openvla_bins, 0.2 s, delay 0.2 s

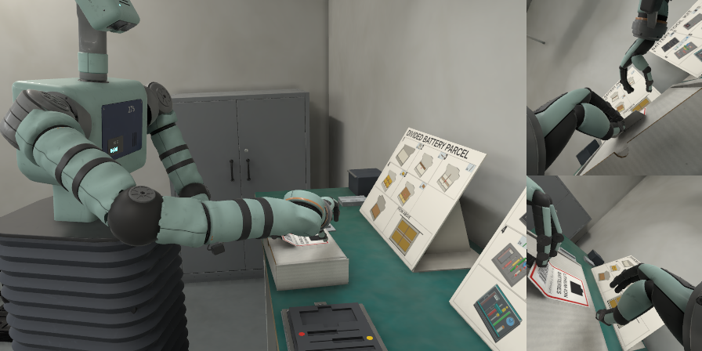R 146 116 956, 29 67 68, 37 -73 57, 43, tips 13 12 104, 18 67 105, 3 67 105. L 44 135 1005, 81 54 25, -56 83 3, 0, tips 13 -32 104, 17 -41 105, 4 -43 105. Base. Camera 463, -4 -97 -25

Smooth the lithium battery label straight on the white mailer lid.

128 132 144 128 128 128 136 128 128 128 128 128 128 128 128 128 128 128 128 128 128 128 0 128 128 128 128 128 128 128 128 128 128 128 128
